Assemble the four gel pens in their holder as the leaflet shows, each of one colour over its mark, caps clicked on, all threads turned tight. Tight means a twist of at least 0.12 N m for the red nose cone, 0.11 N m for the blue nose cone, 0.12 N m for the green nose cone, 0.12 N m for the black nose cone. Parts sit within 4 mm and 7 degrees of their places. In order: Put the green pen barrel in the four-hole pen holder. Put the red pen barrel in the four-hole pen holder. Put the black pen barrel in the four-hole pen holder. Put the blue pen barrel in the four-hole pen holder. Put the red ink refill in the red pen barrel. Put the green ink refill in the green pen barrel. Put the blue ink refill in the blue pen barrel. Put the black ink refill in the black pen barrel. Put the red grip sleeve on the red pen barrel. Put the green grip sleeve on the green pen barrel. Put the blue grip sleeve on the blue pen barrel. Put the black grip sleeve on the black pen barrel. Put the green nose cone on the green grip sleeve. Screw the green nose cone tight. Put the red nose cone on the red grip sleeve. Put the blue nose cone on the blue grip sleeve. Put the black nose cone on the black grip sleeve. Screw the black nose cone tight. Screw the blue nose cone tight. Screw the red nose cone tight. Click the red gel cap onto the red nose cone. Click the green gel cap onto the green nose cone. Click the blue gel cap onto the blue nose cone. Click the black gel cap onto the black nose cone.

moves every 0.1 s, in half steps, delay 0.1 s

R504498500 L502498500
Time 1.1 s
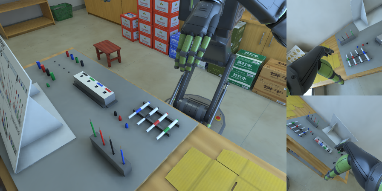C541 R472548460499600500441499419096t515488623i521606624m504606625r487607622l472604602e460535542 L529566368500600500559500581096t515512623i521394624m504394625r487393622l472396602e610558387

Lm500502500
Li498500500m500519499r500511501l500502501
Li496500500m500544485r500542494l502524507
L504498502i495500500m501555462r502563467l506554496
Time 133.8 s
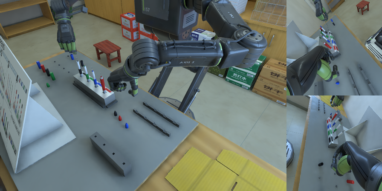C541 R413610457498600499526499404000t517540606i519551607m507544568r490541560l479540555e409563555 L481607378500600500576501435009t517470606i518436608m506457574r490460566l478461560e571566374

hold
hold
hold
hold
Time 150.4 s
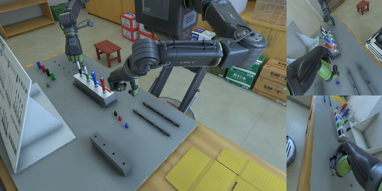C541 R415628462498600499527500404002t518534606i519558608m506545565r490542558l478541553e411567558 L481607378500600500576500435009t517470606i518436608m506457574r490460566l478461560e571566374

R502478500
R504454498
R505438488
R508430473
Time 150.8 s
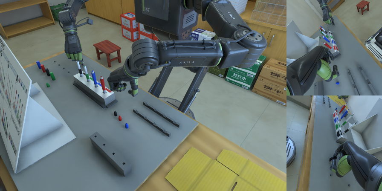C541 R415624462498600499527500404002t518534606i519558608m506545565r490542558l478541553e410566558 L481607378500600500576500435009t517470606i518436608m506457574r490460566l478461560e571566374

R516424445498500498500
R524422422
R525420410498500498500e475486410
R525420408496500500500
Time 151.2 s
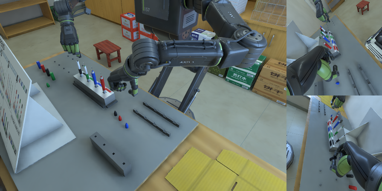C541 R418611453499600498526499404002t518534606i519558608m506545565r490542558l478541553e407564548 L481607378500600500576500435009t517470606i518436608m506457574r490460566l478461560e571566374

R527420412496500500500
R527424414496500500500
R522448429496500500500
R516476451
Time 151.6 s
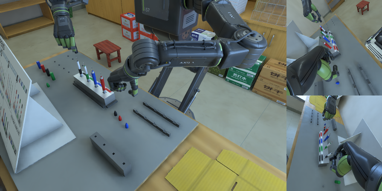C541 R424592431500600496526496404002t518534606i519558608m506545565r490542558l478541553e404560528 L481607378500600500576500435009t517470606i518436608m506457574r490460566l478461560e571566374

R508504477
R503518492498500500500
R500514502
R500504504
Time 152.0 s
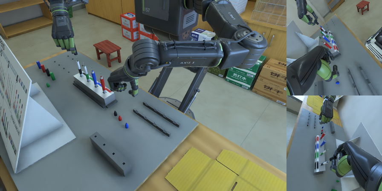C541 R426591423501600495527495404002t518534606i519558608m506545565r490542558l478541553e404560520 L481607378500600500576501435009t517470606i518436608m506457574r490460566l478461560e571566374

Rm500500501
hold
R502500502
R500508502502500500500
R498516504504500502500
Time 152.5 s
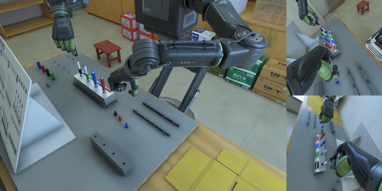C541 R426592423501600495527495404002t518534606i519558608m506545565r490542558l478541553e404561521 L481607378500600500576501435009t517470606i518436608m506457574r490460566l478461560e571566374

R498522502
R500522502
R502514502
hold
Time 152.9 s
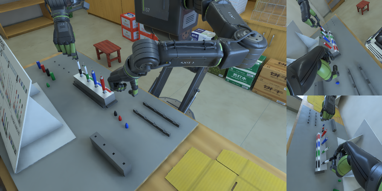C541 R425597423500600496527497404002t518534606i519558608m506545565r490542558l478541553e405562520 L481607378500600500576501435009t517470606i518436608m506457574r490460566l478461560e571566374

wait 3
R500498502
R498498504
hold
hold
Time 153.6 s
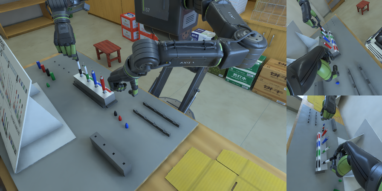C541 R425597424500600496527497404002t518534606i519558608m506545565r490542558l478541553e405563521 L481607378500600500576501435009t517470606i518436608m506457574r490460566l478461560e571566374

hold
R502500500
R502504500
R502508502
R502508502
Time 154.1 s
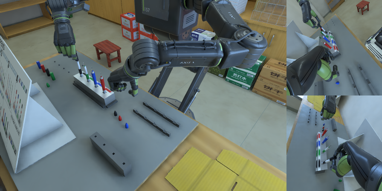C541 R425598424500600496527497404002t518534606i519558608m506545565r490542558l478541553e405563521 L481607378500600500576501435009t517470606i518436608m506457574r490460566l478461560e571566374

R502508502
R502510502
R500510502
R500508502
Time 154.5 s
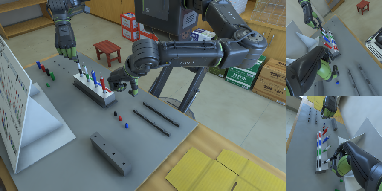C541 R425600424500600496527497404002t518534606i519558608m506545565r490542558l478541553e405564521 L481607378500600500576501435009t517470606i518436608m506457574r490460566l478461560e571566374

R500508502
R502508502e500498502
R500508502
R500508502
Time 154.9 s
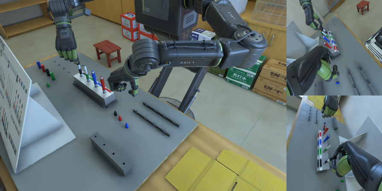C541 R425603424500600496527497404002t518534606i519558608m506545565r490542558l478541553e405564521 L481607378500600500576501435009t517470606i518436608m506457574r490460566l478461560e571566374

R502510502
R502508502
R502508502
R500508502
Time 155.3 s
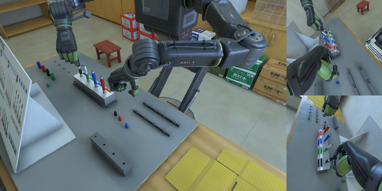C541 R425605424499600496527497404002t518534606i519558608m506545565r490542558l478541553e405565521 L481607378500600500576501435009t517470606i518436608m506457574r490460566l478461560e571566374

R500508502
R502508502
R502506502
hold
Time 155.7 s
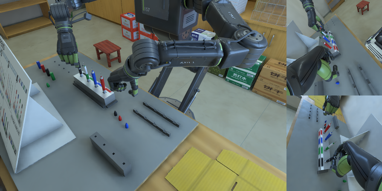C541 R425607424499600496527497404002t518534606i519558608m506545565r490542558l478541553e405566522 L481607378500600500576501435009t517470606i518436608m506457574r490460566l478461560e571566374

hold
hold
Rt500501499i500498499
Rt500500499i500499500
Rt500498500i500502500
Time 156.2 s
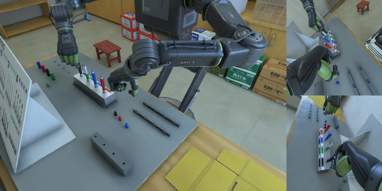C541 R425608424499600496527497404002t518534606i519558608m506545565r490542558l478541553e405566522 L481607378500600500576501435009t517470606i518436608m506457574r490460566l478461560e571566374

Rt500495501i500504500
Rt500494500i500507499m500499502r500500502l500500502
Rt500496500i499506499m500499505r500499504l501498503
Rt500499500i499503500m500500506r500500504l501498503
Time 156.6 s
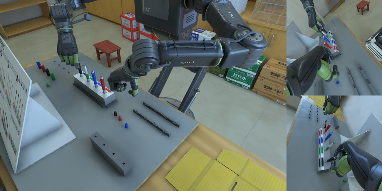C541 R425608424499600496527497404009t518529606i519562608m506544566r490542558l478541553e405566522 L481607378500600500576501435009t517470606i518436608m506457574r490460566l478461560e571566374

Rm500500505r500500503l501499503
Rm500500504r500500503l500500502
Rt500501500l500500502
R500490502r500500502l500500502
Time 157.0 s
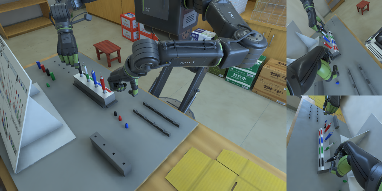C541 R425608424499600496527497404011t518528606i518565608m506544573r490541563l479539557e405566522 L481607378500600500576501435009t517470606i518436608m506457574r490460566l478461560e571566374

R500472502r500500502
R502452502
R502438502r500499501
R502442502i500499500
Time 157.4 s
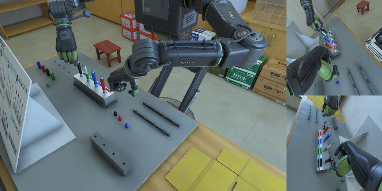C541 R425602424500600496527496404011t518529606i518566608m506544574r490541566l479539559e405564521 L481607378500600500576501435009t517470606i518436608m506457574r490460566l478461560e571566374

R502454502
R502472502
hold
R500496502
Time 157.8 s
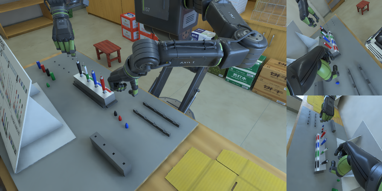C541 R425593424499600496527497404010t518529606i518565608m506544574r490540566l479539559e404560520 L481607378500600500576501435009t517470606i518436608m506457574r490460566l478461560e571566374

hold
hold
B499500502
B496500507
B492499514
